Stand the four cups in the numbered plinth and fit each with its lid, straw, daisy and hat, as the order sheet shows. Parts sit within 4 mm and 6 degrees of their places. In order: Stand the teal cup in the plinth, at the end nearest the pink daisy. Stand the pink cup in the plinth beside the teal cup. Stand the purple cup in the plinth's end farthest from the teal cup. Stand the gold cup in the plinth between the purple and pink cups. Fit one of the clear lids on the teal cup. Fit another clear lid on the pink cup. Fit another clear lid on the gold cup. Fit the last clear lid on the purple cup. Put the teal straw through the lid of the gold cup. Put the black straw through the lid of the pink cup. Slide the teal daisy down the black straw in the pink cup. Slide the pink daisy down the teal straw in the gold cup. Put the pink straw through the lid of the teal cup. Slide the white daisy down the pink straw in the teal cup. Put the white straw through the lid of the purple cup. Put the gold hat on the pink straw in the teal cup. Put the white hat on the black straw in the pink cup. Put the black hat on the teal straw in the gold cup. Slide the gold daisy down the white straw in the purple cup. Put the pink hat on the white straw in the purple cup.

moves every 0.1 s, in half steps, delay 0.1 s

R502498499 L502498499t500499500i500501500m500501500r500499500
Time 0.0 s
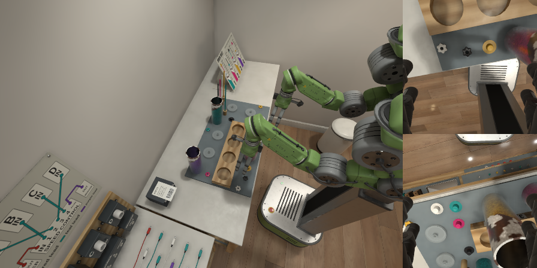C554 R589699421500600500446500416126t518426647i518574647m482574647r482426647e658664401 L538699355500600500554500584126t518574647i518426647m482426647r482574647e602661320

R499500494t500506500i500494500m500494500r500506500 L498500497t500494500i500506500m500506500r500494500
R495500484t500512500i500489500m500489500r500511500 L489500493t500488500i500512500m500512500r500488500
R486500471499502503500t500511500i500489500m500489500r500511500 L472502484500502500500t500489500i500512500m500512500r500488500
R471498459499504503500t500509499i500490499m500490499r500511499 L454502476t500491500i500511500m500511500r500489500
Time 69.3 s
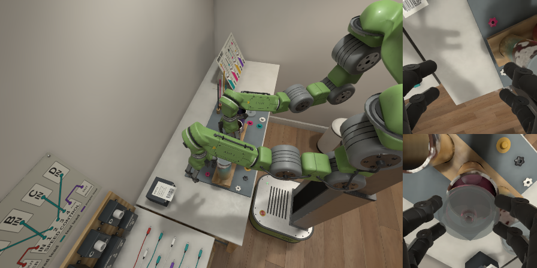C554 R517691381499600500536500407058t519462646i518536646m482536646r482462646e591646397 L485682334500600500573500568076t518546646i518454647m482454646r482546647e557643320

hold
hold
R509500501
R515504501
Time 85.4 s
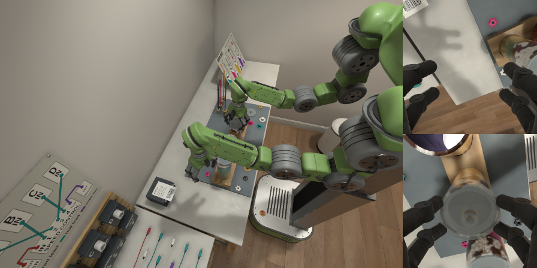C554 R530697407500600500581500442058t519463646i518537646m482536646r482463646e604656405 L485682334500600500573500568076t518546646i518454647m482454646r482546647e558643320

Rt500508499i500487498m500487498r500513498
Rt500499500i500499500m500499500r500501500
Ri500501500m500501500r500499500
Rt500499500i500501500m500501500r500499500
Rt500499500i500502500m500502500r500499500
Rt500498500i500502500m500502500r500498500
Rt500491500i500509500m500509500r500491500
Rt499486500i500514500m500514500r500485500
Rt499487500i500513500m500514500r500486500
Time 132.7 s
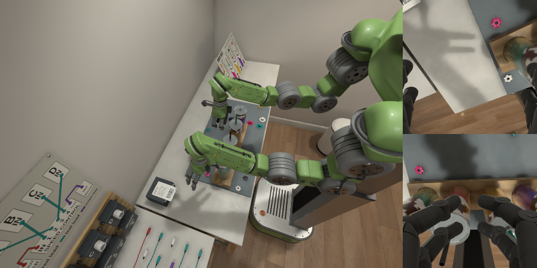C554 R508683396500600500535500594023t519480648i518519648m482519648r482481648e581645401 L485695334500600500573500568126t518574647i518426647m482426646r482574646e558655320

Rt500457496i500544496m500544496r500456496
hold
Rt500489497
hold
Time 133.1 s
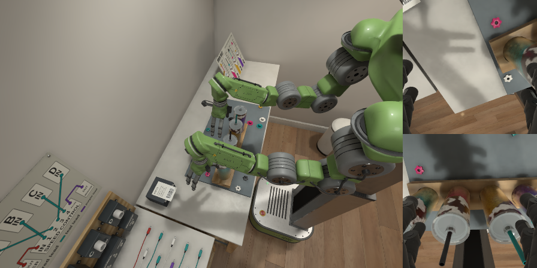C554 R508683396500600500535500594126t519427647i518572648m482572648r482429647e581645401 L485695334500600500573500568126t518574647i518426647m482426646r482574646e558655320

hold
Rt500501500
R501502504t500509500i500496500m500496500r500505500 Lt500495500i500505500m500506500r500495500
R501508510t500513500i500490500m500490500r500511500 Lt500489500i500511500m500511500r500489500
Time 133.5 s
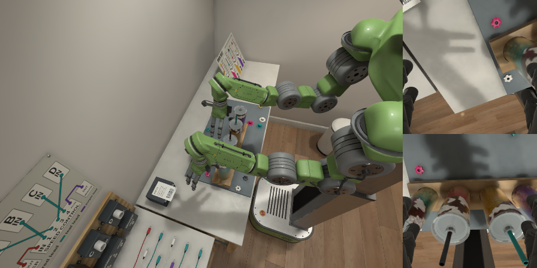C554 R508683396500600500535500594126t519425647i518573647m482573647r482427647e581645401 L485695334500600500573500568126t518574647i518426647m482426646r482574646e558655320

R499520523t500511500i500489500m500489500r500512500 Lt500488500i500512500m500512500r500488500
R496538539t500508499i500490499m500490499r500511499e501514516 Lt500491500i500511500m500511500r500489500e496502501
R492556553t500506500i500490499m500491499r500511500e499520521 Lt500494500i500511500m500512500r500489500
R489572562t500505500i500489500m500490499r500512500e497530524 Lt500495500i500511500m500511500r500489500
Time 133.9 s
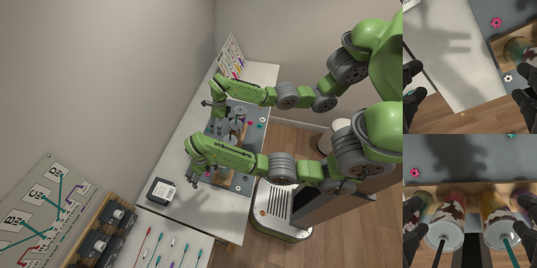C554 R507688402501600500535500594104t519440647i518560647m482560647r482441646e581648404 L485695334500600500573500568103t518560647i518440647m482441647r482560647e558655320

R484582568t500505500i500488500m500489500r500513500 Lt500495500i500504500m500505500r500496500
R480582569t500506500i500488499m500488500r500512497 Lt500494500i500504500m500504500r500496500
R478582570t500507500i500488495m500488495r500512492 Lt500501500m500503500
R478582570t500508500i500488489m500488491r500513486 Lt500498500i500512500m500512500r500488500
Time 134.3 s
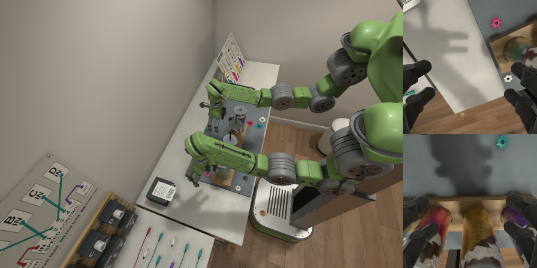C554 R503706416501600500535500594082t519447647i518546646m482547647r482457645e578655410 L485695334500600500573500568089t518553647i518448647m482449647r482552647e558656320

R478584570t500508499i500487486m500488485r500512487 Li500502500m500501500r500498500
R478588564t500509495i500490489m500489488r500503493 Lt500496500i500503500m500502500r500497500
R480592557t500509491i500497494m500496493r500503497 Lt500496500i500496500m500495500r500504500
R482596548t500510488i500498498m500497498
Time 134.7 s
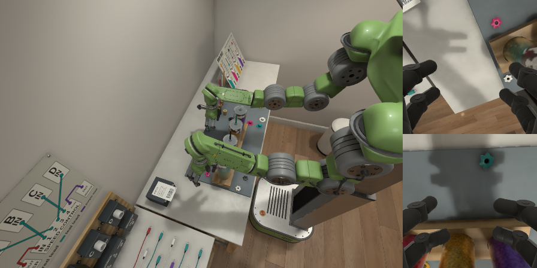C554 R498722428502600500535500594059t518457645i518531633m482532633r482469632e574659415 L485695334500600500573500568083t518552647i518453647m482454647r482547647e558656320

R485594538t500510491i500500499m500499499r500502499
R488584529t500505500i500495498m500494498r500505498
R492564520t500498501i500499500m500499500r500501500
R495542512t500500496
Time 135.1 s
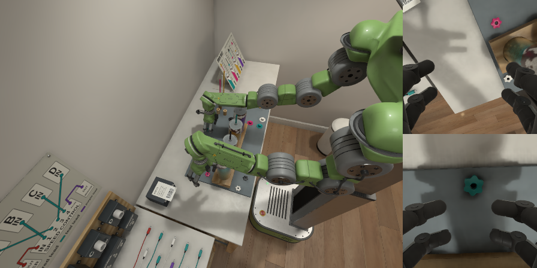C554 R494743437502600499535500594044t518468636i518528630m482528630r482472630e566662420 L485695334500600500573500568082t518550647i518451647m482451647r482549647e558656320

R498522507501500504500t500502494
Rt500501498i500499499m500499499r500501499
R502500499t500502500i500495498m500495498r500505498
Rt500499500i500501500m500501500r500499500
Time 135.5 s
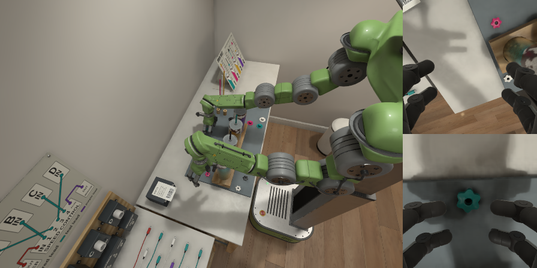C554 R493748439500600500535500594044t518468632i518528630m482528630r482472630e565662421 L485695334500600500573500568082t518550647i518451647m482451647r482549647e558656320

Rt500502499i500498500m500498500r500502500
Rt500501499i500503501m500503501r500497501
hold
R506496498
hold
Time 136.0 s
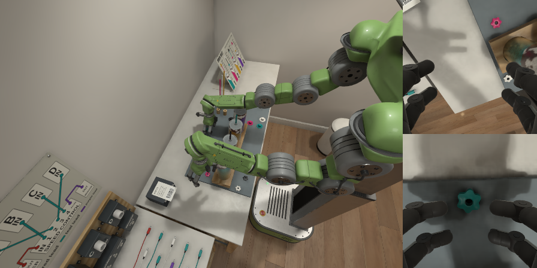C554 R493748438500600500535500594042t518470631i518529630m482528630r482472630e565662421 L485695334500600500573500568082t518550647i518451647m482451647r482549647e558656320

R504496499r500499500
hold
hold
R504514501t500504500i500498500m500498500r500502500
R504530501t500509500i500492500m500492500r500508500
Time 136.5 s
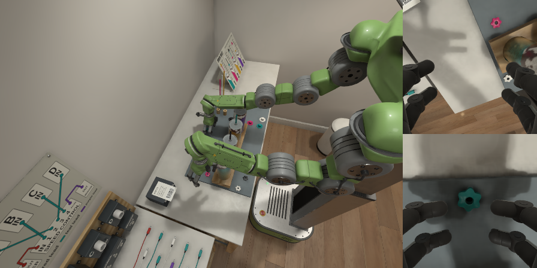C554 R494748438500600500535500594043t518470631i518529630m482529630r482471631e566663421 L485695334500600500573500568082t518550647i518451647m482451647r482549647e558656320

R504528501t500513500i500488500m500488500r500512500
R502516499i500488500m500488500r500512500
R502506499t500507500i500495500m500495500r500505500
Rt500494500i500499500r500502500
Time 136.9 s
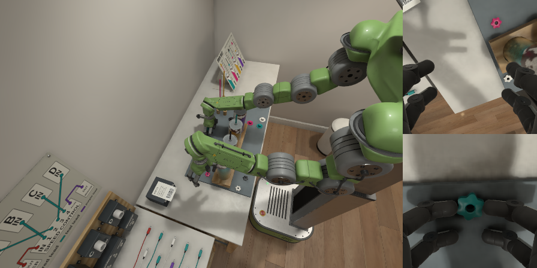C554 R494753438500600500535500594023t518481631i518521631m482519631r482481631e564662421 L485695334500600500573500568082t518550647i518451647m482451647r482549647e558656320

Rt500495499i500496498m500499499r500502499
Rt500497498i500493497m500496498r500504498
hold
Rt500504499i500493498m500494498r500505498
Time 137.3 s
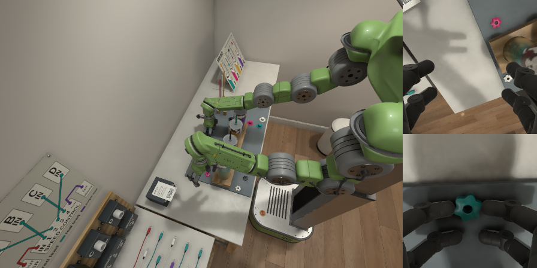C554 R493753438500600500535500594024t518477630i518518630m482515629r482485629e564662421 L485695334500600500573500568082t518550647i518451647m482451647r482549647e558656320

Ri500494499r500504499
Rt500505499
Rm500498500r500502500
hold
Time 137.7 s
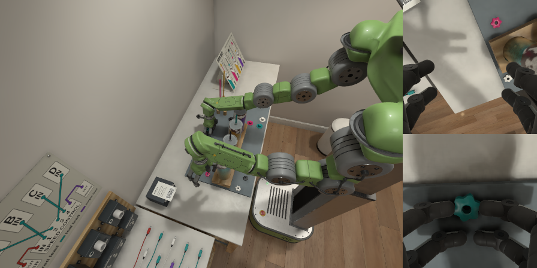C554 R493753438500600500535500594022t518478630i518517630m482511628r482489628e564662421 L485695334500600500573500568082t518550647i518451647m482451647r482549647e558656320

R506498500 Lt500496500i500502500m500502500r500498500
R506490500 Lt500491494i500508496m500508496r500492496
R504480499500504500500 Lt500488490i500511491m500512491r500489491
R501460496500512500500 Lt500491490i500512487m500513487r500488487
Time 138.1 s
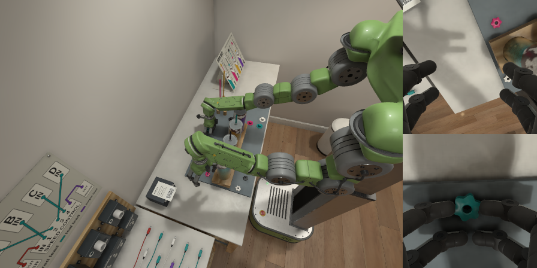C554 R494752438500600500536500593022t518478630i518517631m482510628r482490628e564662421 L485695334500600500573500568070t518543644i518456645m482456645r482544645e558656320

R503446491500520500500 Lt500491489i500512487m500512487r500488487
R503428484500528500500 Lt500492496i500502501m500501501r500498501
R503416476500536500500 Lt500495501i500506502m500505502r500494502
R501410470500538500500 Lt500504503i500503497m500502497r500497497
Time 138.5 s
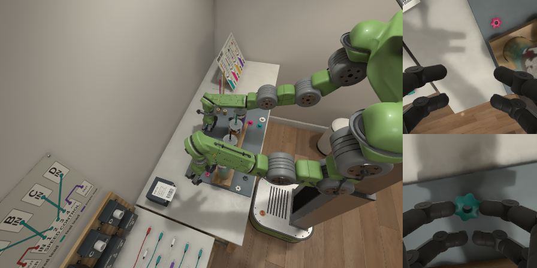C554 R494740436499600500550500586022t518478630i518517631m482510628r482490628e568663419 L485695334500600500573500568048t518531634i518467636m482467636r482533636e558656320

R500412466499538498500 Lt500503498i500501494m500502494r500499494
R499414463499540498500 Lt500499494i500499495r500501495
R499418458499540498500 Lt500496495i500500498m500500498r500500498
R499422456499540498500 Lt500493496i500508497m500508497r500492497
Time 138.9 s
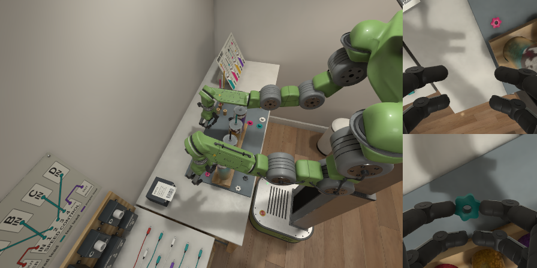C554 R493720428499600500575500566022t518478630i518517631m482510628r482490628e570660415 L485695334500600500573500568046t518531631i518469631m482469631r482531631e558656320

R498428454499538498500 Lt500500499i500501500m500501500r500499500
R499432450499540498500 Lt500498500i500503500m500503500r500497500
R500436448499540498500 Lt500501501i500497501m500497501r500503501
R502440447500538500500
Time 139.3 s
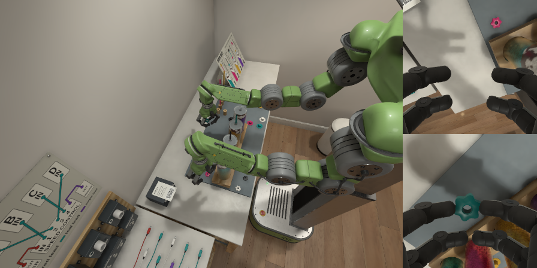C554 R492706418500600500591500542022t518478630i518517631m482510628r482490628e569655411 L485695334500600500573500568040t518529630i518473630m482473630r482527630e558656320

R505442444500538500500
R508446441499538498500
R510446440497538499500
R514448439500538500500
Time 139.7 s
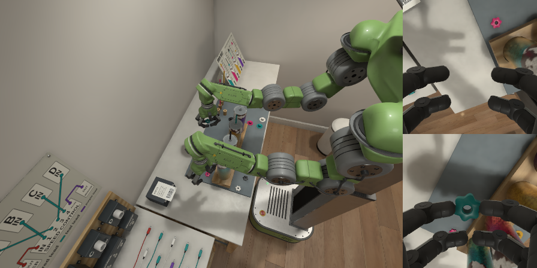C554 R493695405500600500599500515022t518479630i518517631m482510628r482490628e569651405 L485695334500600500573500568042t518529631i518471630m482471630r482529630e558656320

R520448437500540500500
R524450438499540498500t500504499i500493497
R528452438499538498500
R532456437499538498500
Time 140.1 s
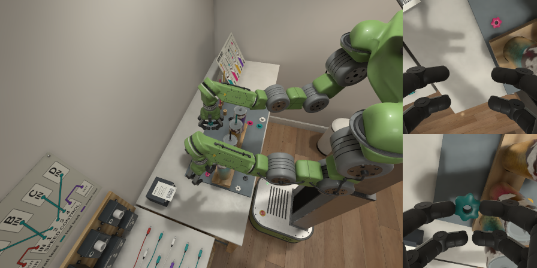C554 R497686394500600501599500490022t518478630i518517631m482510628r482490628e570648400 L485695334500600500573500568042t518529631i518471630m482471630r482529630e558656320

R539460437499538498500
R546466441499538498500
R552476447500536500500
R555490457500532500500
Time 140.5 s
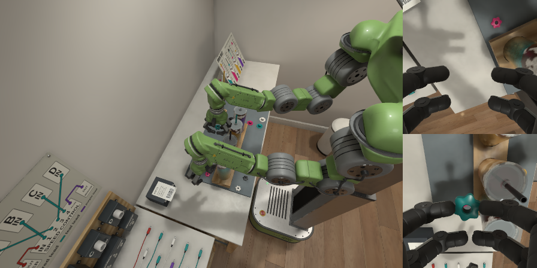C554 R505678381500600501593501463022t518478631i518517631m482510628r482490628e575644395 L485695334500600500573500568042t518529631i518471630m482471630r482529630e558656320

R554500466499528498500
R542506480499520496500e533488498 Le496502501
R529508491499512498500e521494501
R516506497e509500501
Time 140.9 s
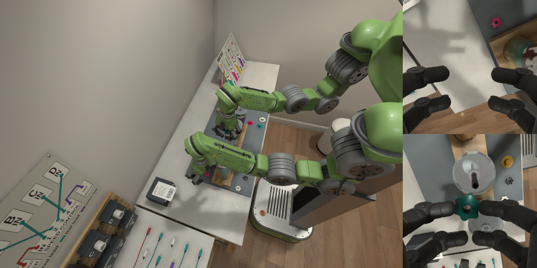C554 R515678374500600501584501446022t518478631i518517631m482510628r482490628e585642393 L485695334500600500573500568042t518529631i518471630m482471630r482529630e557656320

Re501502502
R503498501
hold
hold
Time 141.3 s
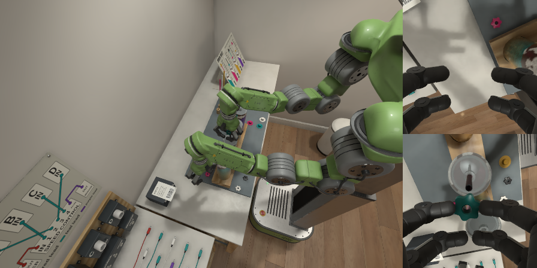C554 R515678374500600501584500446022t518478631i518517631m482510628r482490628e585642393 L485695334500600500573500568042t518529631i518471630m482471630r482529630e557656320

hold
hold
R503500503
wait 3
R511500509
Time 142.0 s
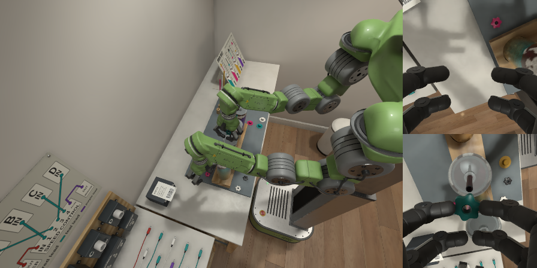C554 R515679374500600501584500446022t518478631i518517631m482510628r482490628e585642393 L485695334500600500573500568042t518529631i518471630m482471630r482529630e557656320

R516500516
R516504518
R513506515
R509510510
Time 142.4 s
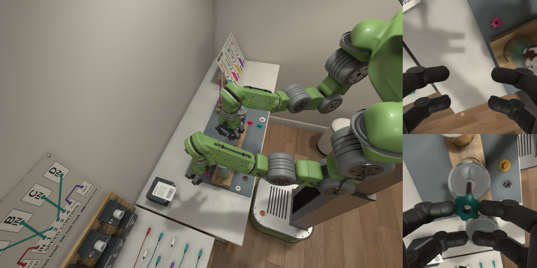C554 R517679377500600501584500446022t518478631i518517631m482510628r482490628e588643394 L485695334500600500573500568042t518529631i518471630m482471630r482529630e557656320

R506512504
R504520501
R504530499
R504540501
